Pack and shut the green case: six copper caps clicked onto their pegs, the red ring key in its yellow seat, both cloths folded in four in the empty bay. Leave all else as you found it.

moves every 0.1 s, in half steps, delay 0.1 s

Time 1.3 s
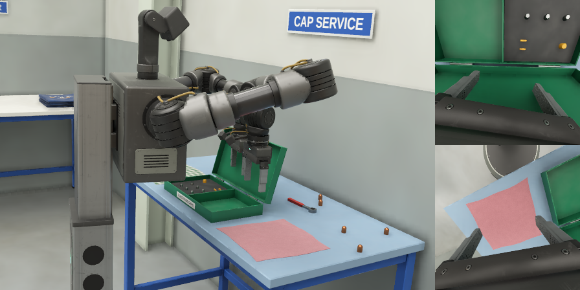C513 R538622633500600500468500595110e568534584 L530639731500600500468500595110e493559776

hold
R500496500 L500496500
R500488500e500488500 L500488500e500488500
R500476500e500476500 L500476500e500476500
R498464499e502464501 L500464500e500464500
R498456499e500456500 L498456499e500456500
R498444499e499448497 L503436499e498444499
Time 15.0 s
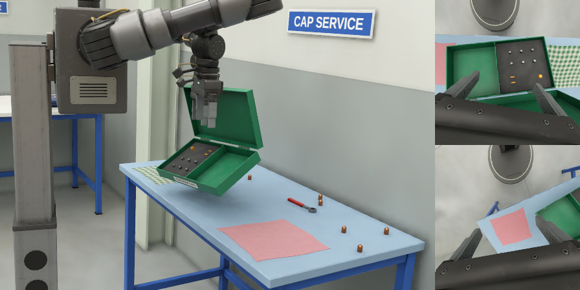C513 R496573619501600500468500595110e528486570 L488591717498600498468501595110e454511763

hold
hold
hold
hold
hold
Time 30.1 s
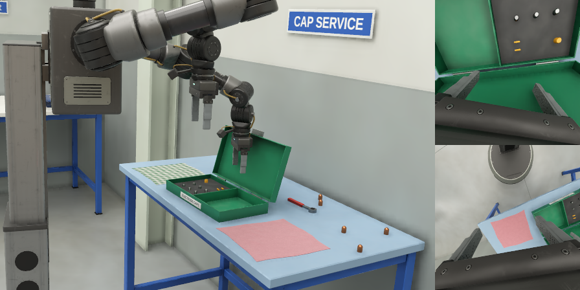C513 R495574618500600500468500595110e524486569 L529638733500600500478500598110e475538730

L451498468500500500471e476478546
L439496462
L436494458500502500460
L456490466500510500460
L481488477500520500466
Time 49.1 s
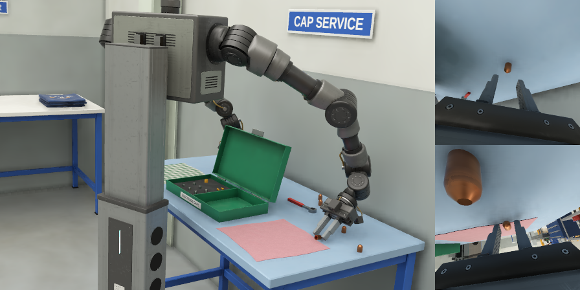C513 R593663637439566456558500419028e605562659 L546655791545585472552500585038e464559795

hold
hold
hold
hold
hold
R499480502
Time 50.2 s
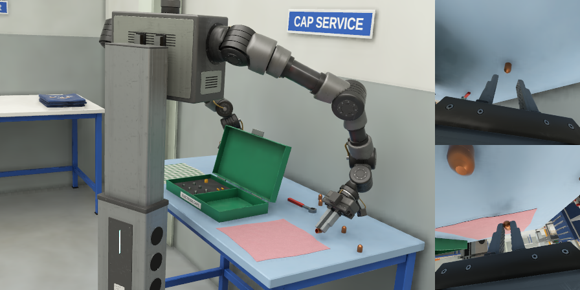C513 R593658638438571465549500413013e608554651 L546655791545585472552500585038e465559795

R504498509508536480500
R503498511508536480500
R503498508508536480500
R505498507506534479500
R505498507504534479500
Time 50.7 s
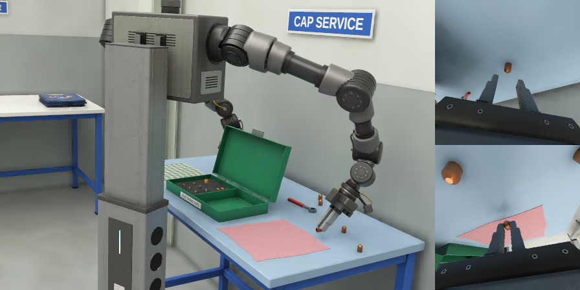C513 R594657640445583488520500402013e608545632 L546655791545585472552500585038e465559795

R505498507502534479500
R505496507502536479500
R508496506500536478500
R506498505499534479500
R506498505498534479500
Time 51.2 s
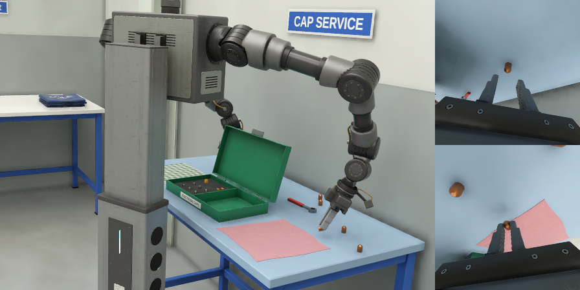C513 R596657642460592503490499400013e606536620 L546655791545585472552500585038e465559795

R507498504498536479500
R507496504495534479500
R508496502494534481500
R508498502492534480500
R508498502490536479500
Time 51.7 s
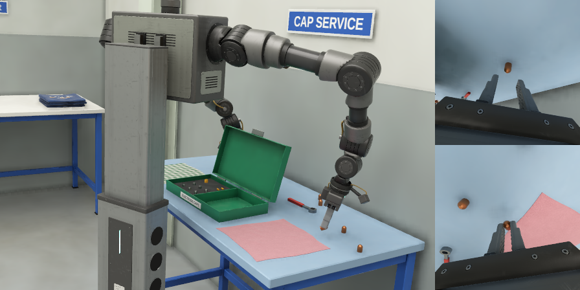C513 R598656643479597509461500408013e604531615 L546655791545585472552500585038e465559795

R507498504489534481500
R506498501489534481500
R507500499489534483500
R507500499486534484500
R506500501486534484500
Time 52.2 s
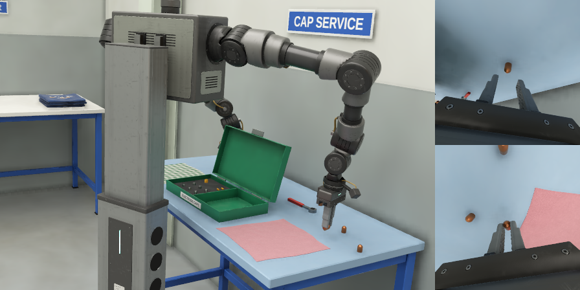C513 R600656643496600503436500424013e603530614 L546655791545585472552500585038e465559795

R504500500485534486500
R503500499485532486500
R503500499489520490500
hold
hold
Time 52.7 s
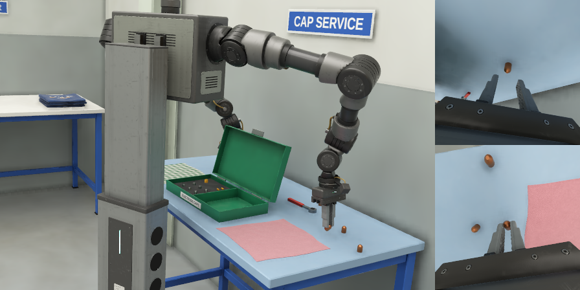C513 R601656643507599492419501441013e604533616 L546655791545585472552500585038e465559795

R501498498499500502500
hold
hold
hold
R500500500494514495500
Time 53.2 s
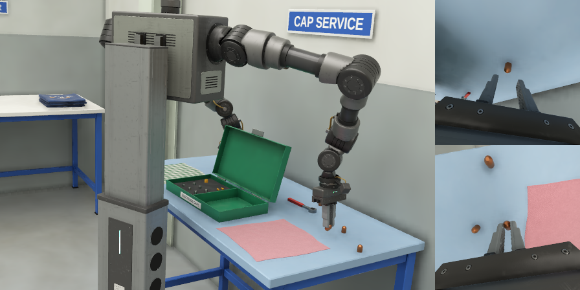C513 R601656643506599491419500441013e604533616 L546655791545585472552500585038e465559795

R501502498487528491500
R501502498481534488500
R504500497480534490500e511528539
R504500497480534492500
R504500497479536494500
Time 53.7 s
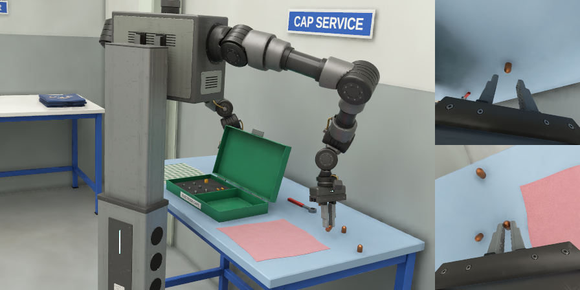C513 R601656642510597478408500462013e606538621 L546655791545585472552500585038e464559795

R499502497479536494500
R499502497478534495500
R499502497477534497500
R497502496479534498500
R496500498479534498500
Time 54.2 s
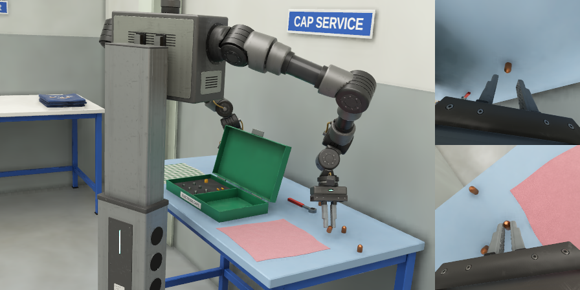C513 R601657641503591458400500491013e608546632 L546655791545585473552500585038e465559795

R496500498478534500500
R496500498479534502500
R495502497479536502500e504518554
R495500497479536505500e506512559
R496500500479534505500e504510563
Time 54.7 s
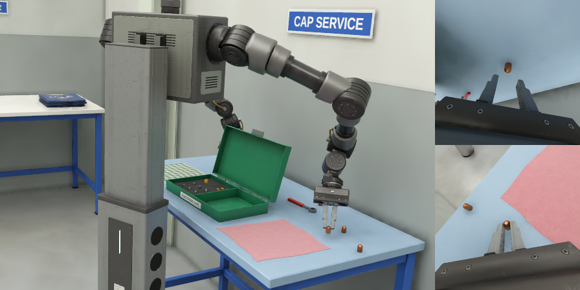C513 R600657641488582443402500522013e608552643 L546655791545585472552500585038e464559795

R496500500478534507500e499512563
R495500502480534508500e498516564
R496498500479534510500
R495500502482532509500e489526557
R496510503487522507500
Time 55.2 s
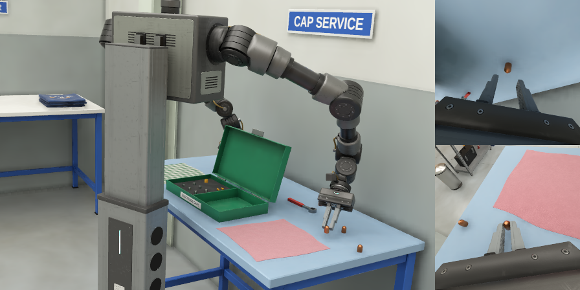C513 R599657641464569437413500549013e608556658 L546655791545585472552500585038e464559795

R500520504494512504500
R499526502
R499522502
R498514499
R498506499500500500517
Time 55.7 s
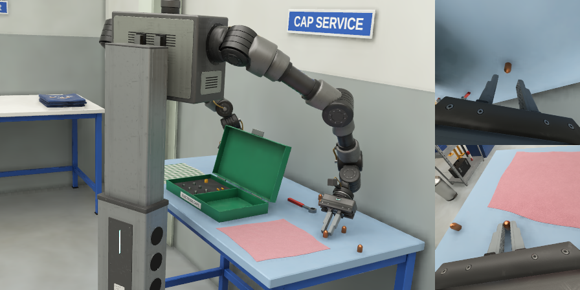C513 R599662641457566438417500556013e604563667 L546655791545585472552500585038e464559795

R501500498
hold
hold
hold
hold
R504484506
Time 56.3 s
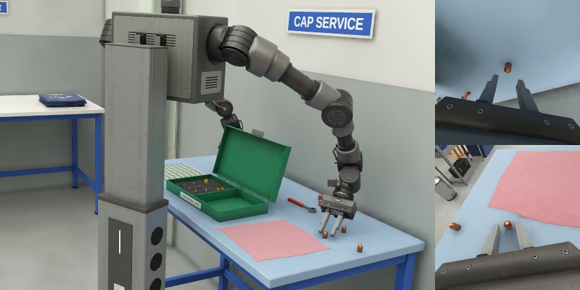C513 R599662641457565438417500556030e603564668 L546655791545585472552500585038e464559795

R507470513e516466504
R511460517
R510462516501500498500
R506464510507500495500
R504468505514500489500
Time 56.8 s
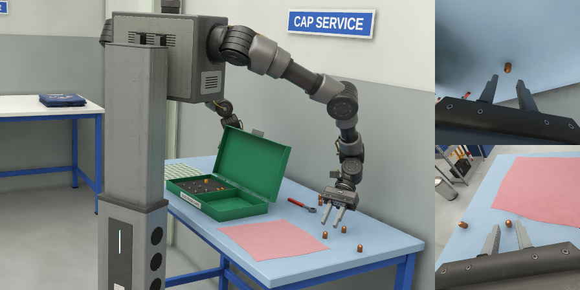C513 R601655644458566438417500556030e607557668 L546655791545585472552500585038e464559795

R502466501523500485500
R502464501529500483508
R498464499531500480500
R494472495531500480500
R489490486531502480500
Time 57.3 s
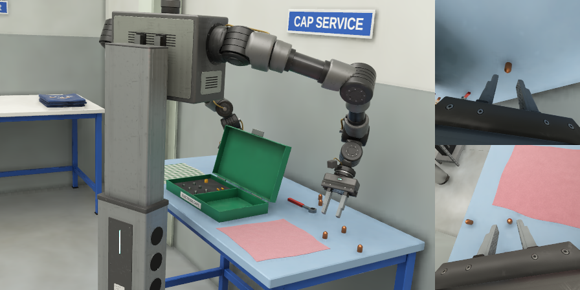C513 R602647644469583454417500556038e612541646 L546655791545585472552500585038e465559795

R486512479531502480500
R484528478531500480500
R489534483531500480500
R494536490527500482500
R499532497520500488500
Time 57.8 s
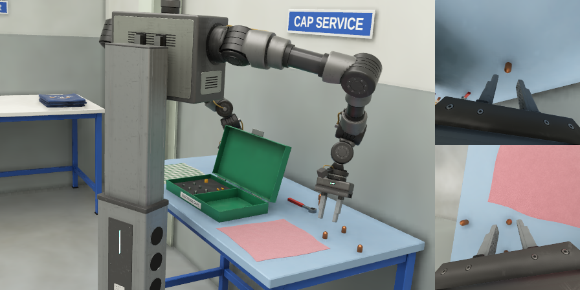C513 R599651640485596477417500556038e608533625 L546655791545585472552500585038e464559795

R499520502513500493500
R501508503
R500502500
hold
hold
R496518500500500500492
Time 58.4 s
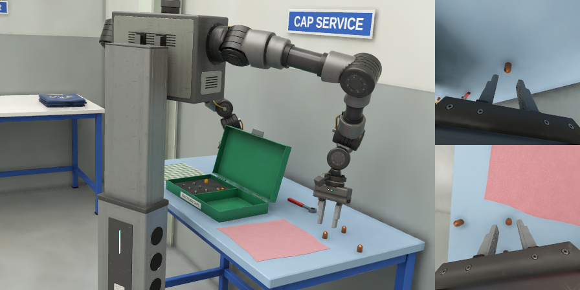C513 R599655640489598484417500556038e607532621 L546655791545585472552500585038e464559795

R494538499
R496546498
R498542499
R500526500
hold
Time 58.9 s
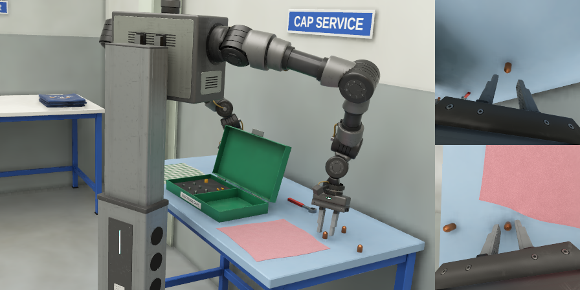C513 R598663640489598484417500556030e607538625 L546655791545585472552500585038e464559795

hold
R498498499500500500470
hold
hold
hold
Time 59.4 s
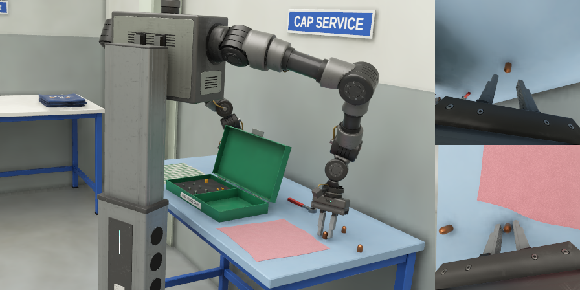C513 R598664640489598484417500556016e607538626 L546655791545585472552500585038e464559795

R497496501
R487474507504494497500
R472452515506488496500
R446442526510480494500
R423446537515472492500
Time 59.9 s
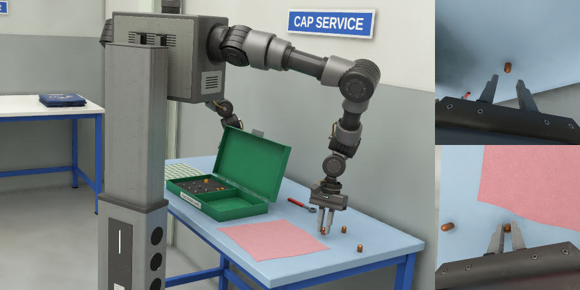C513 R596659641491599486415500553015e607535623 L546655791545585472552500585038e464559795

R406458544515468492500
R398470549516466495500e503508513
R395482552513468496500e510526532
R395486552513468497500e508542542
R395492552510468498500
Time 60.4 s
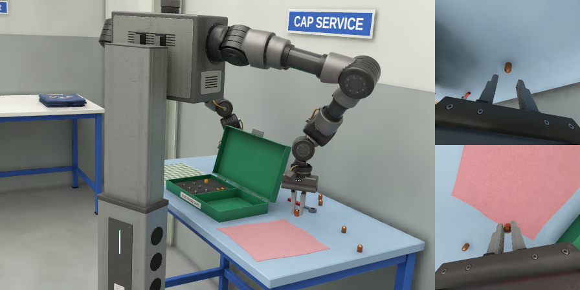C513 R573650652499600497404500529015e607534622 L546655791545585472552500585038e465559795

R397494557509468500500
R401500566507468499500
R405502575504468500500e500592653
R414504584502468501500e487590709
R426500592499468502500e459580742
